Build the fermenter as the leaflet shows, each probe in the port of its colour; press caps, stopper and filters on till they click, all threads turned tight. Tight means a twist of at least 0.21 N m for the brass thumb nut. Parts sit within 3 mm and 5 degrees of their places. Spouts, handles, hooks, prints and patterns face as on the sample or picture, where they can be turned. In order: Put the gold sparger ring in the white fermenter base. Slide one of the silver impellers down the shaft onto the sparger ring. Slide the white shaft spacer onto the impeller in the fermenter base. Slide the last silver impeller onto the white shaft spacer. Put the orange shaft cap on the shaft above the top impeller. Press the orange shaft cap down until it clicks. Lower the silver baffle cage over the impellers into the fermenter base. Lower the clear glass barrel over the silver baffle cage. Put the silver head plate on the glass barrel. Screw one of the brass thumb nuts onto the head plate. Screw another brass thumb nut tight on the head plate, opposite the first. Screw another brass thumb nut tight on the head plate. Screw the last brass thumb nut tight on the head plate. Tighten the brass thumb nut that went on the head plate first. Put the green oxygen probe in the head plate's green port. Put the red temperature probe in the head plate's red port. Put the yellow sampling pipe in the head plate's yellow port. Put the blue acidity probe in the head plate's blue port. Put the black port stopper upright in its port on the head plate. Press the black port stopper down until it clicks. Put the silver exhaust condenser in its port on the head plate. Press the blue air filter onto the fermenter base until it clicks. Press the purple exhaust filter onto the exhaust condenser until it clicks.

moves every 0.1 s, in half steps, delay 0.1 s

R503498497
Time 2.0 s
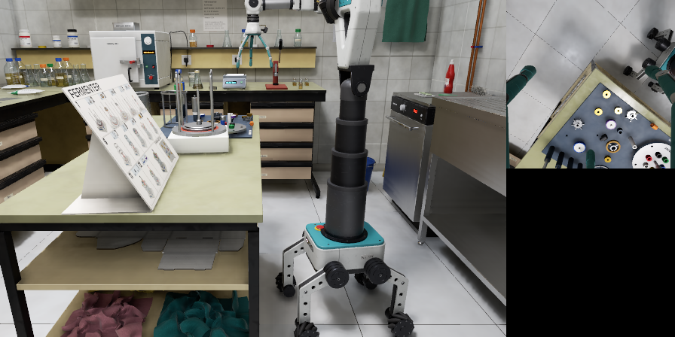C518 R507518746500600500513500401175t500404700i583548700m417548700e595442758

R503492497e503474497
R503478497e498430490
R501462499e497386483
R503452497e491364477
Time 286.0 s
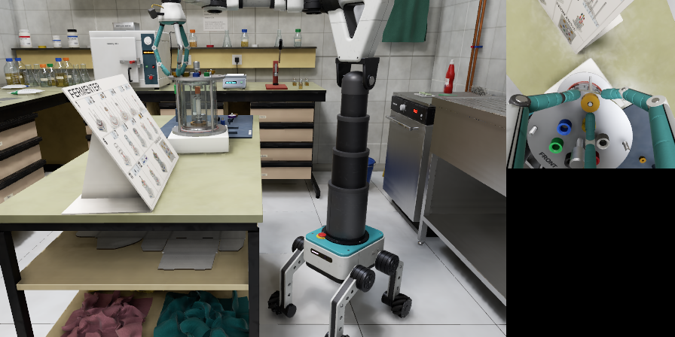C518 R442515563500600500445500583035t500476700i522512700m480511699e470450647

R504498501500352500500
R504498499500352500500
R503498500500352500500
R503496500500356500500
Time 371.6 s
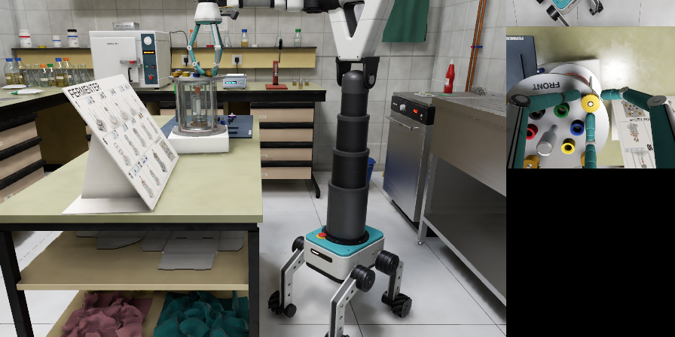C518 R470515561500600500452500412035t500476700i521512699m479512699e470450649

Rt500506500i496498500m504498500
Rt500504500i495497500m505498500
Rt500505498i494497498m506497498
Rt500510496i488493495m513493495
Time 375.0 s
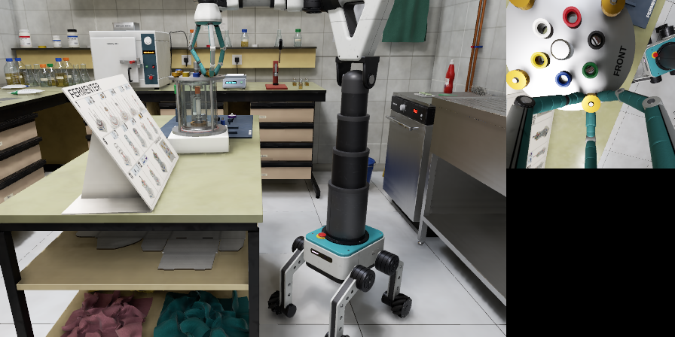C518 R470516561500600500594500466022t500483699i516508699m485509699e470450650

R504496499500638500500
R504496499500626500500
R504496499501602501500
R504496499501574501500
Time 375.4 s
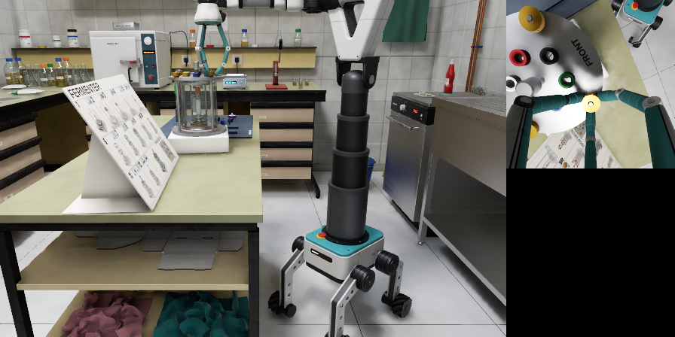C518 R470516561500600500545500411022t500483699i516508699m485508699e470450650

R504496499500546500500
hold
hold
hold
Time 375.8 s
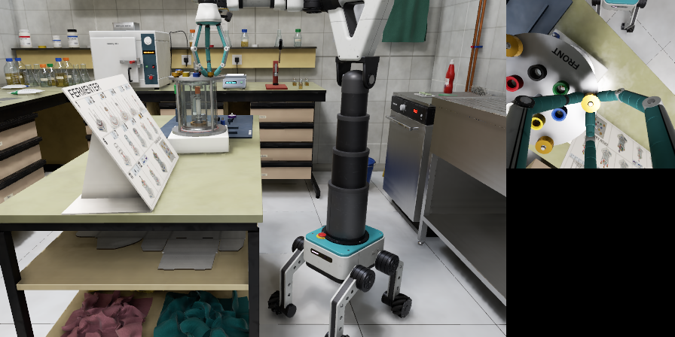C518 R470516561500600500520500402022t500483699i516508699m485508699e470450649

hold
Rt500513496i484492494m515489493
Rt500504499i494497498m505496498
Rt500499500i501500500m500501500
Rt500499500i501501500m499501500
Rt500499500i502501500m499501500
Rt500499500i502501500m498501500
Rt500497500i503502500m497502500
hold
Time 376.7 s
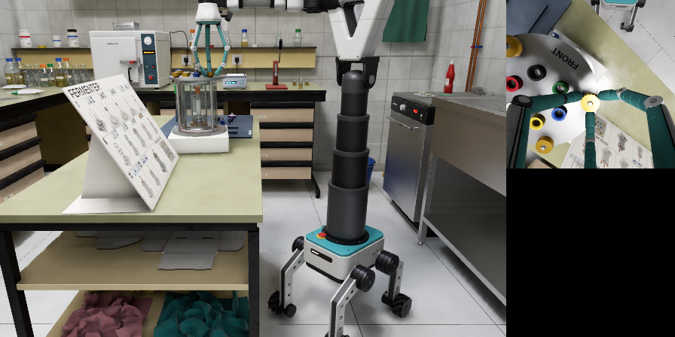C518 R470515561500600500519500402028t500479699i518510699m482509699e470450649

Rm498502500
Rt500499500i501501500m498501500
Rt500499500m499501500
R503498500501490501500e500494503
R503498500501476501500
R503498500500450500500
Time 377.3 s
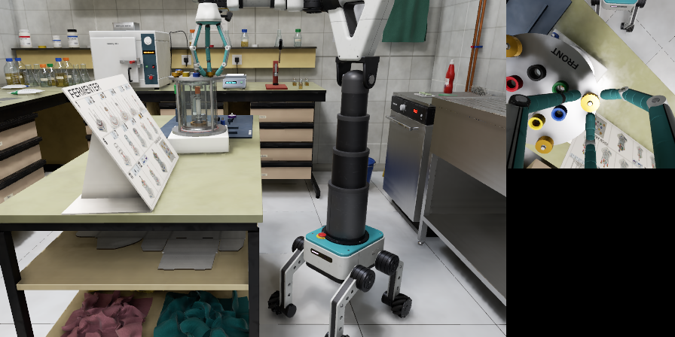C518 R470516561500600500520500402035t500476699i521512699m479512699e470450649

R504498501500424500500
R504498501500396500500
R503498500500374500500
R503498500500362500500
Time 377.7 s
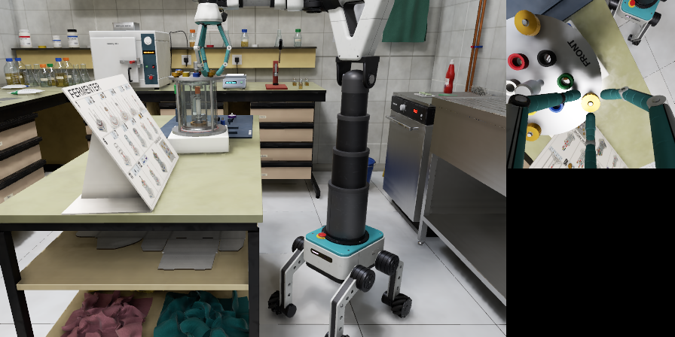C518 R470515561500600500554500416035t500476699i521512699m479512699e470449650

R503498500500356500500
R503496500500354500500
R503496500500352500500e500498503
R503496500499352501500
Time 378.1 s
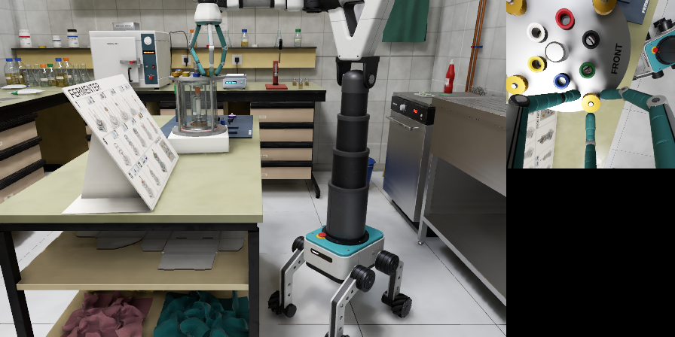C518 R470516561500600500598500478035t500476699i521512699m479512699e470450650

R504498499499352501500
R504498499500352500500
R503498500500352500500
R503498500500352500500
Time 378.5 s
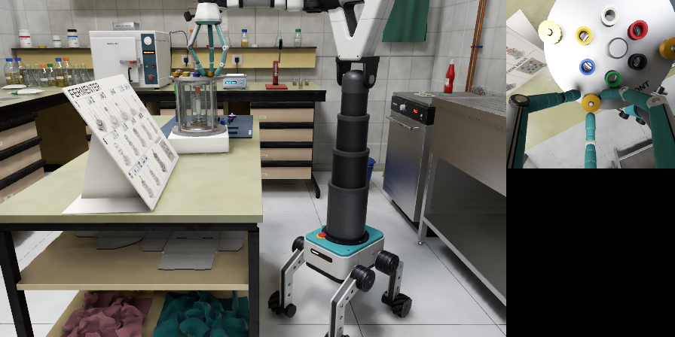C518 R470515561500600500582500557035t500476699i521512699m479512699e470450650

R503498500500352500500e500498503
R504496501500352500500
R504496499500352500500
R504498499500354500500
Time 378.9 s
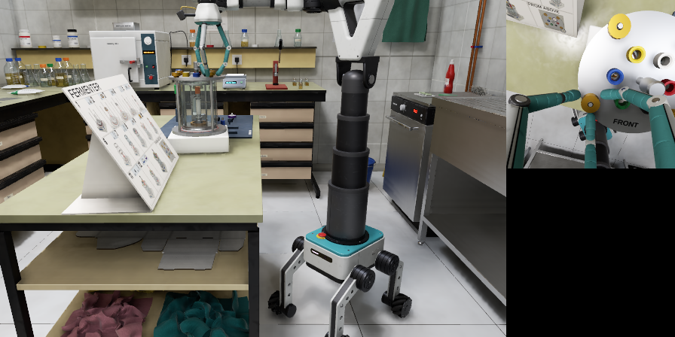C518 R470516561500600500514500599035t500476699i521512699m479512699e470450649

R504498499500354500500
R503498500500352500500
R503496500500352500500
R503498500500352500500e500498506
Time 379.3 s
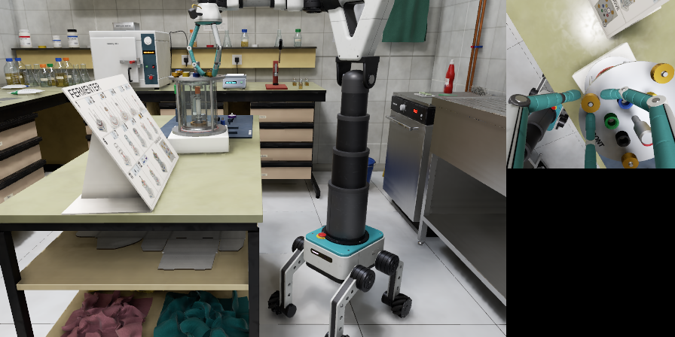C518 R470515561500600501437500578035t500476699i521512699m479512699e470450649

R503498500500352500500
R503498500500352500500
R503498500500352500500
R503498500500354500500
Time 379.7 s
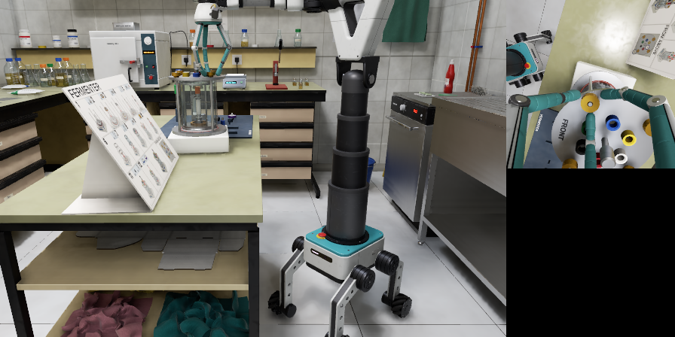C518 R470515561500600501400500506035t500476699i521512699m479512699e470450649

R504498499500356500500
R504496499500368500500
R504496499500384500500
R503496500500414500500
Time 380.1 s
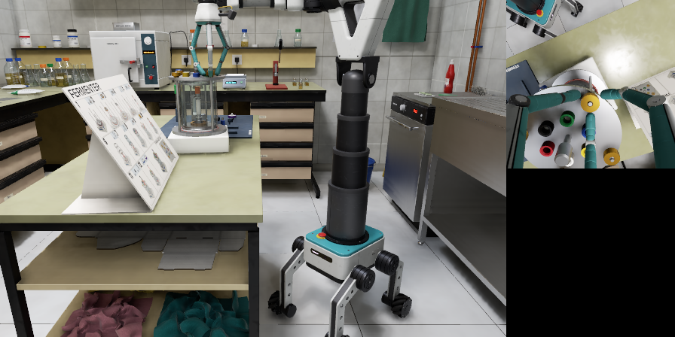C518 R470516561500600500426500433035t500476699i521512699m479512699e470450649

R503498500500440500500t500502500i498499500m502499500e500496503
R503498500500468500500t500504500i496498500m504498500
Rt500504500m504498500
Rt500504500i496498500m504498500
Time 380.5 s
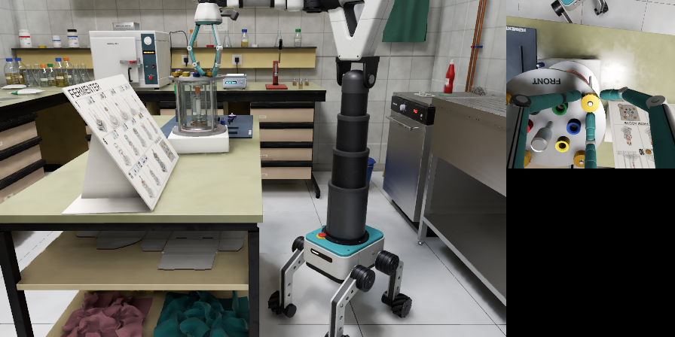C518 R470515561500600500459500409031t500478699i519511699m481511699e470450649

Rt500500501i496498500m504498500
Rt500503499i496498499m504498499
Rt500510497i488493496m512493496
Rt500517494i481489492m519489492
Rt500518494i479488491m521487491
R504498501500510500500t500517494
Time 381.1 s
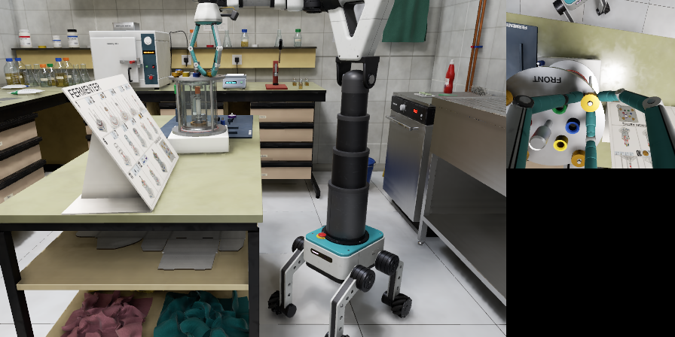C518 R470515561500600500461500408023t500481699i515509699m486509699e470449649

R503496500500524500500
R503496500500550500500
R504496499500576500500t500515495
R504498499500604500500
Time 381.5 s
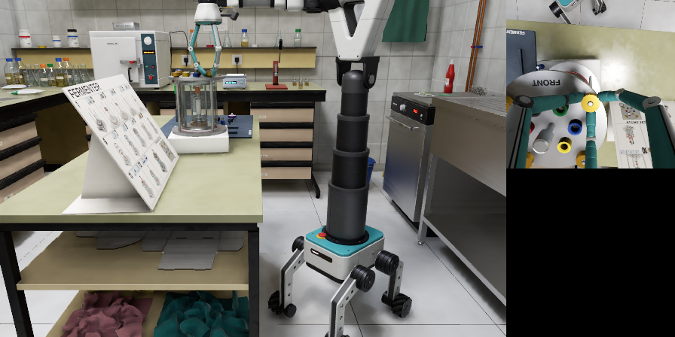C518 R470516561500600500451500413022t500482698i515508699m486509699e470450650

R504498499500626500500
R504496499500638500500
R504496499500644500500e500498503
R504496499500646500500
